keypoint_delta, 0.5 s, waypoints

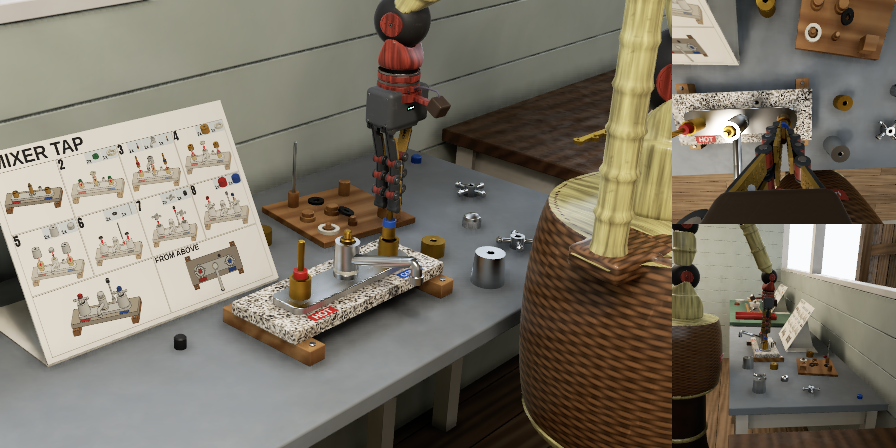R 114 652 1605, 1 100 0, 67 0 74, 6. Base. Camera 810, 2 40 92, 100 -4 0

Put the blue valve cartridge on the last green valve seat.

R500508499504499505497499496 B500500500
